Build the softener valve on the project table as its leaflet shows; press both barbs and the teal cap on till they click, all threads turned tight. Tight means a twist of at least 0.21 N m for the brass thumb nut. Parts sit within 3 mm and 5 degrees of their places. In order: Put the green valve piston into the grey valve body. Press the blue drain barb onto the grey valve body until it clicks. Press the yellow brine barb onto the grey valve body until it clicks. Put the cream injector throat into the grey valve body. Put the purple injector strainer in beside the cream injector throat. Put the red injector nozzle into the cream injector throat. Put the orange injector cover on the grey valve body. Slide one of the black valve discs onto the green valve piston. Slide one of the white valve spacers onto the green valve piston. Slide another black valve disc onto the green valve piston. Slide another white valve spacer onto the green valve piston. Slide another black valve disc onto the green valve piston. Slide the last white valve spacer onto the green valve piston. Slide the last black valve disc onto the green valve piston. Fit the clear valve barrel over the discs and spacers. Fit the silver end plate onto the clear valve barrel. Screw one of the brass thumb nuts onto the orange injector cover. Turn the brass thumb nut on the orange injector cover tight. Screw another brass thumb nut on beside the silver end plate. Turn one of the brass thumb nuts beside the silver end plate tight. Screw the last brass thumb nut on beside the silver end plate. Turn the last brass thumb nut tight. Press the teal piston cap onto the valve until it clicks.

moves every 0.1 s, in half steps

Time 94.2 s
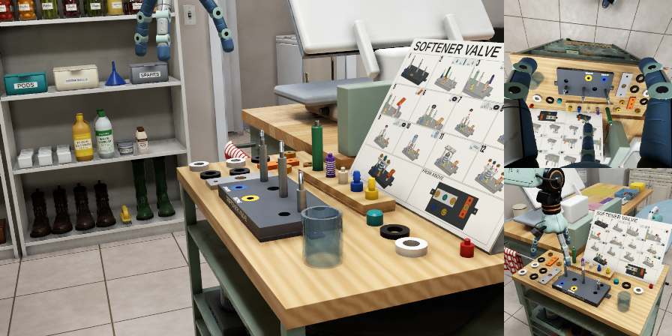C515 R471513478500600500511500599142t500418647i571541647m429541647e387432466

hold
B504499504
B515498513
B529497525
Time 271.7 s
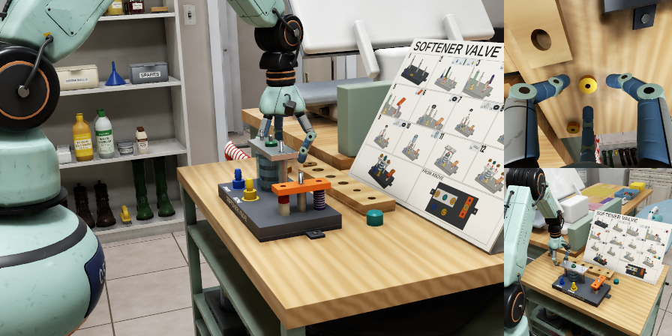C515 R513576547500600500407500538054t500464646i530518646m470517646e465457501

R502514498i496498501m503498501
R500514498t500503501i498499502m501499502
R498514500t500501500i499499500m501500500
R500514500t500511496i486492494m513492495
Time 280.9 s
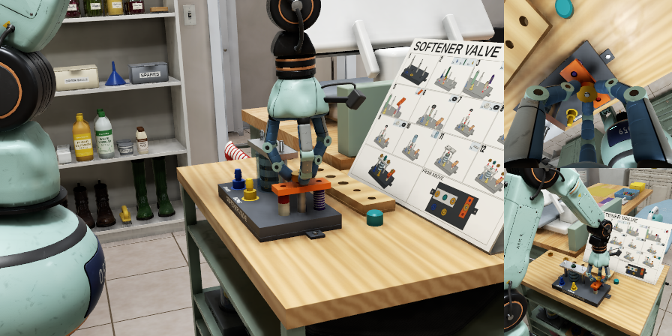C515 R516563469502600501415502447023t500480646i517509646m483510646e454439464

R502500502500564500500
R502500502500522500500
R502500502500504500500
hold
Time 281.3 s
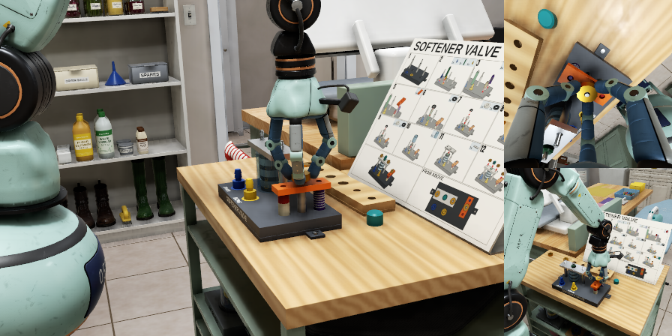C515 R516563469501600501407502464023t500480646i517509646m483510646e454439464

hold
R504500502500498502500t500509496i489494495m510492495
R504498502498496502500t500503499i496498499m503497499
R504498504498494502500t500499500i501500500m499500500
R504500502500484500500t500496500i503501500m498501500
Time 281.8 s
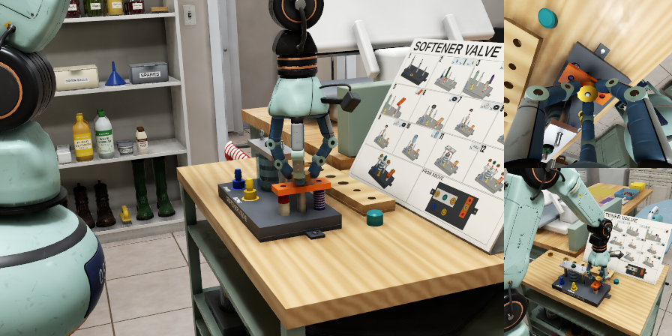C515 R516562469500600500407500463025t500480646i518510647m482511647e455439464

R502500502500446500500m497501499
R502500502500406500500t500498500i501500499
R500500500500386500500
R500500498500384500500i501501500m499501500
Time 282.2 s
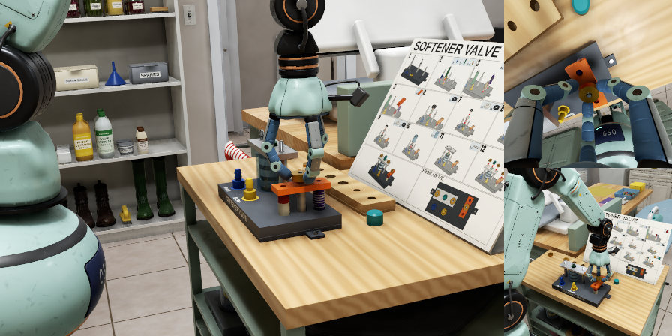C515 R517562470500600500445500417030t500477646i520511646m479512646e455439464

R500500500500386500500t500499500
R500500500500384500500i502501501
R500500500500386500500t500498501m499500501
R500500500500386500500
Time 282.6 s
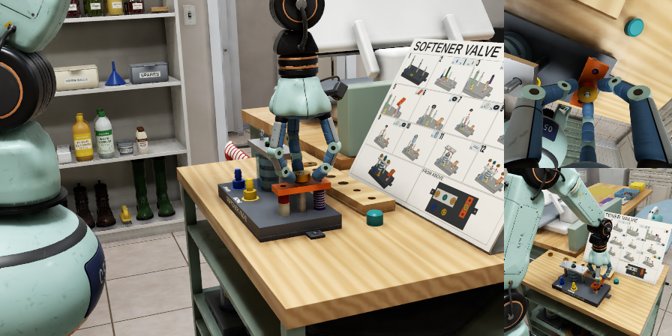C515 R517562469500600500527500404033t500476646i521512646m479512646e455439464

R500500500500386502500i501501500m499500501
R500500500500384502500
R500500500502386500500
R500500500502384500500
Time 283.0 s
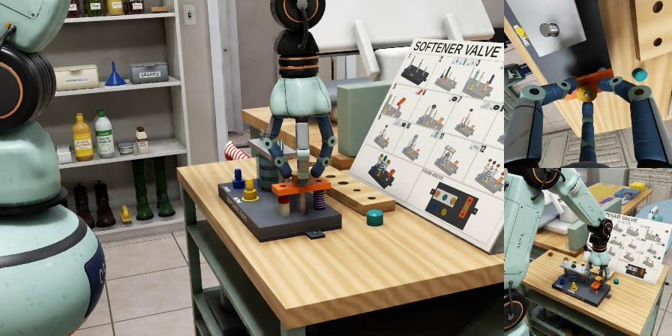C515 R517562469500600500591500458035t500475647i522513646m478513647e455439464

R500500500500384500500
R500500500500384500500
R500500500500386500500
R500500500500386500500
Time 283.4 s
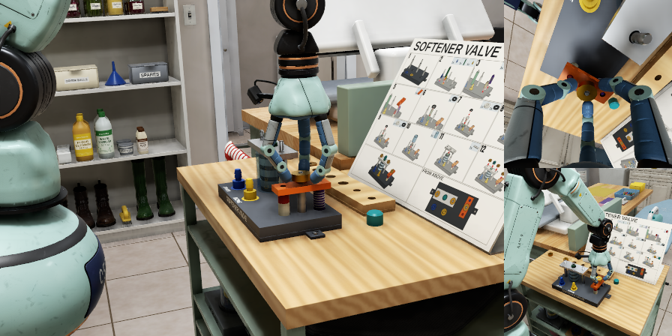C515 R517562469500600500591500542035t500475647i522513646m478513647e455439464

R500500500500384500500
R500500500500384500500
R500500500500386500500
R500500500500386500500
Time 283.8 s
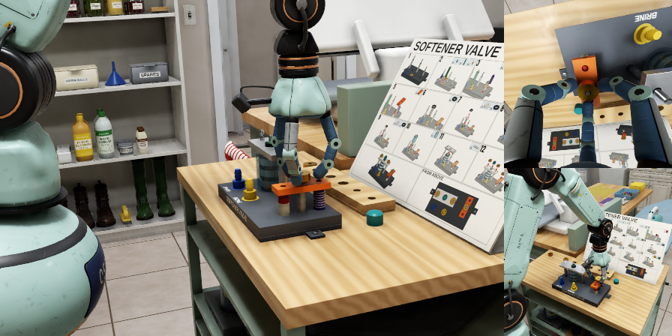C515 R517562469500600500526500596035t500475647i522513646m478513647e455439464

R500500500500384500500
R500500500500382500500
R500500500500386500500
R500500500500386500500
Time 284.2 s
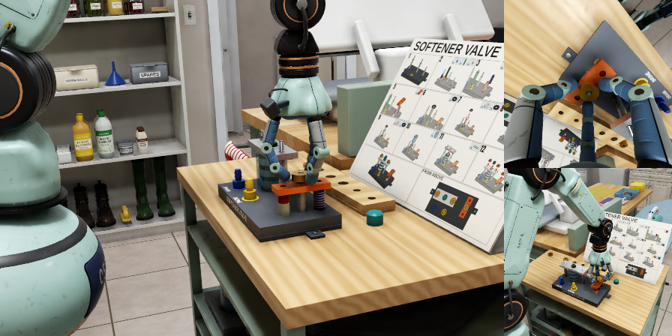C515 R517562469500600500444500583035t500475647i522513646m478513647e455439464

R500500500500384500500
R500500500500392500500
R500500500500434500500
R500500500500476500500
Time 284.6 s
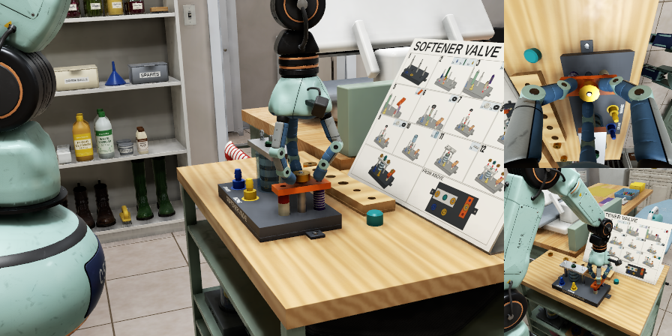C515 R517562469500600500403500525035t500475647i522513646m478513647e455439464

hold
hold
R500500500500504500500t500505500i496498500m505497500
R500500500500508500500
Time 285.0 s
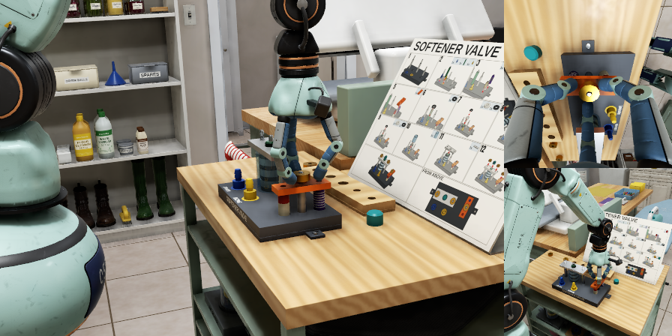C515 R517562469500600500403500524033t500475647i522512646m478512647e455439464

R500500500500514500500t500505500i496498500m505497500
R500500500500528500500t500505500i500499500m505498500
R500500500500562500500t500503499i495497498m505497498
R500502500500596500500t500505497i490496496m509494495
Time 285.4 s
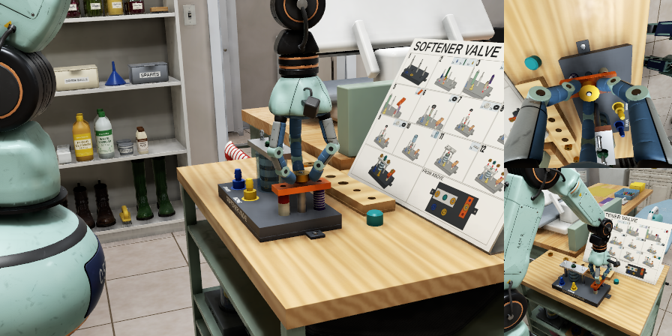C515 R517562469500600500412500548026t500481647i521510647m483511648e455439464

R500502500500610500500t500508495i486494493m512492492
R500500500500612500500t500509495i485494493m513491492
R500500500500614500500t500510495i484494492m514491492
R502498500500612500500t500511495i483494492
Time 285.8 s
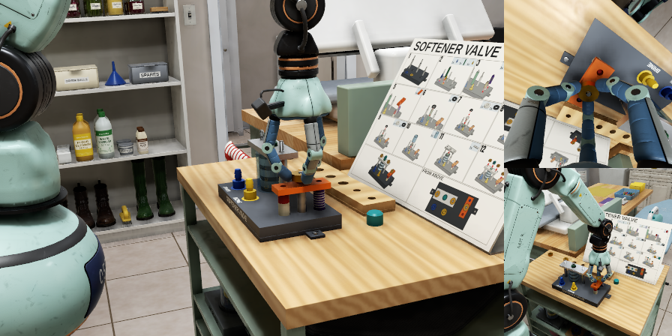C515 R517563469500600500467500595024t500481645i519509646m484510646e455439464

R502498502500612500500
R502500502500616500500m514491492
R502498502500616500500
R502498502500612500500
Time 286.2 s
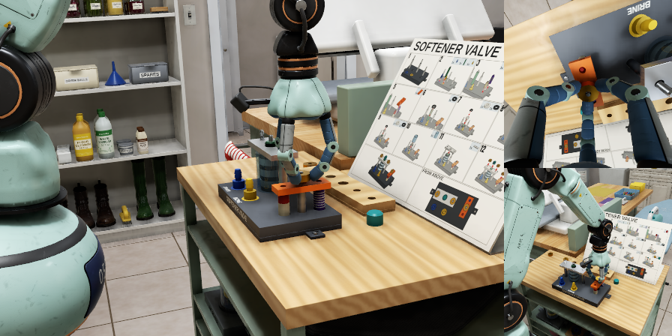C515 R516563469500600500559500581023t500481646i519509646m483509646e455439464

R502500502500612500500
R502498502500614500500
R502498502500612500500
R502500500500612500500
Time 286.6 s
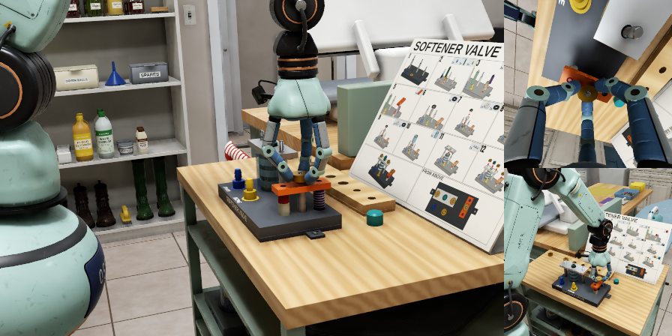C515 R516563469500600500600500509023t500480646i518509645m483509646e455439464

R502498500500614500500i485495493
R502498500500614500500
R502500500500612500500
R502500500500612500500
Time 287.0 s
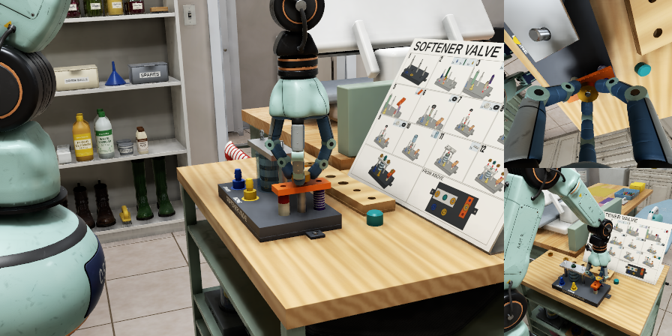C515 R516563469500600500572501431023t500481646i518509645m482509646e455439464

R502498500498612500500
R502498500498614500500
R502500500500614500500
R502500500500616498500
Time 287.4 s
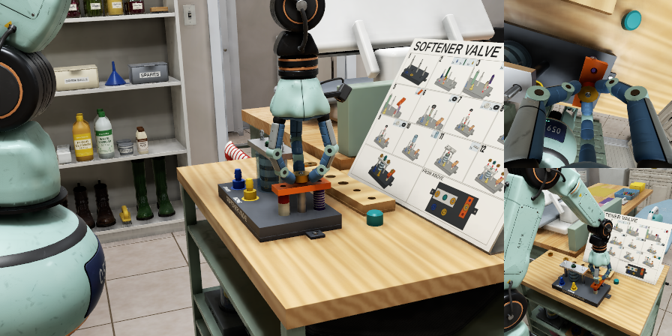C515 R516563469499600500495500400023t500481646i517510645m482509646e456439464

R502498500500614500500
R502498500500616500500
R502500500500614500500m517492491
R500498500498606500500
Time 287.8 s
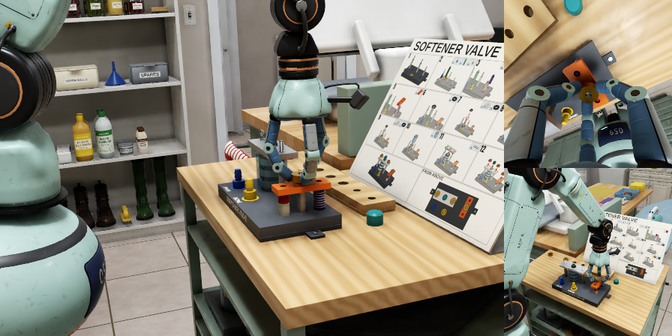C515 R517563469500600501429500430023t500482645i517510645m482509646e456439464

R500498500498568500500
hold
Rt500508497i488494495m515492493
R500498500500500500500t500506497i491496496m512494494
Rt500505498i493497497m509495496
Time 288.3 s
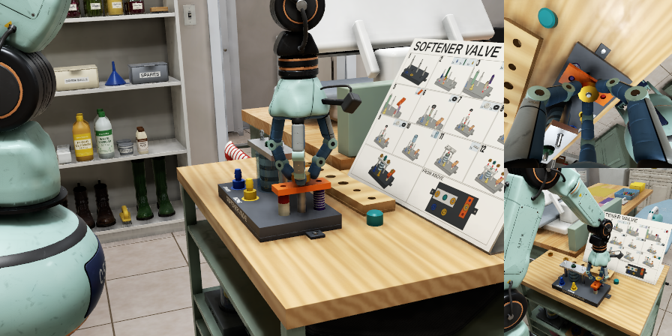C515 R517563469500600500407500463024t500481646i518510646m482510646e455439464

R500500500500498500500t500502499i497499499m503498499
Rt500499500i501500500m499500500
R500500500500494500500t500497500i502501500m497502500
R500500500500484500500t500497500i502501500
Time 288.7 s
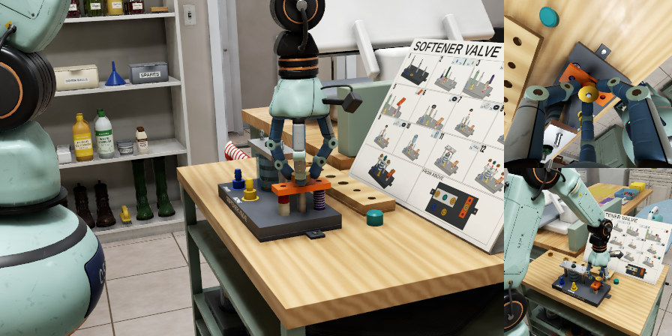C515 R517563469500600500408500460028t500479646i520511646m480511647e455439464

R500500500500448500500
R500500500502408500500t500498500m498501500
R500500500502388500500t500498500i501501500m499501500
R500500500500386500500t500497501i502501500m499501500
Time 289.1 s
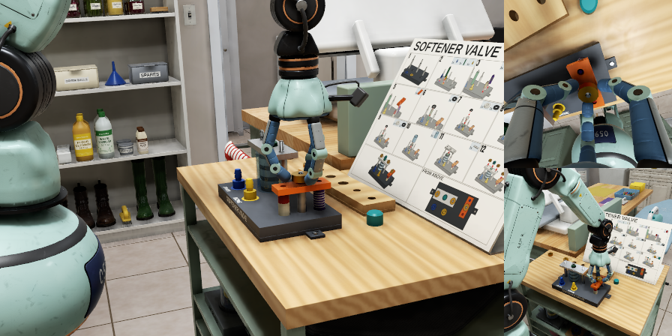C515 R517563469500600500455500411032t500476646i521512646m478512647e455439464

R500500500500384500500
R500500500500386500500
R500500500500386500500
R500500500500386500500
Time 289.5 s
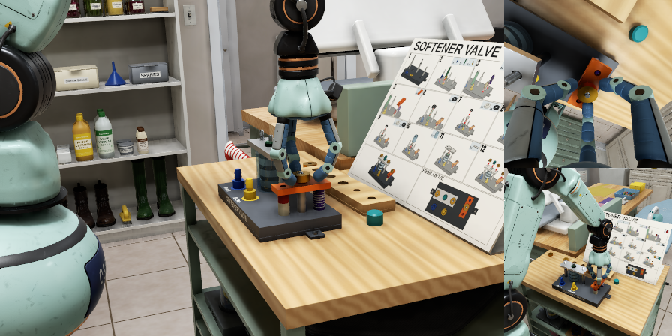C515 R517563469500600500528500404035t500475647i522513646m478512647e455439464

R500500500500384500500
R500500500500386500500
R500500500500386500500
R500500500500384500500
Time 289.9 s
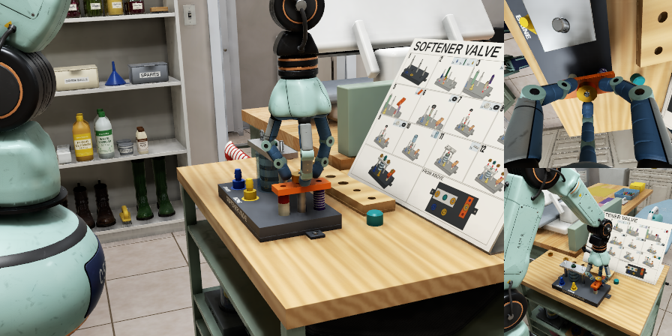C515 R517563469500600500595500469035t500475647i522513646m478512647e455439464

R500500500500382500500
R500500500500382500500
R500500500500386500500
R500500500500388500500
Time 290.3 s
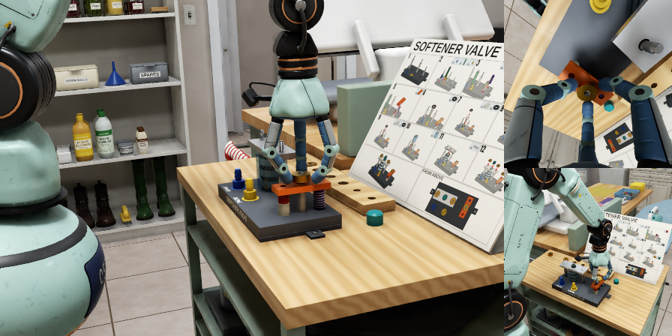C515 R517563469501600500590499544035t500475647i522513646m478512647e455439464

R500500500500386500500
R500500500500384500500
R500500500500386500500
R500500500500386500500
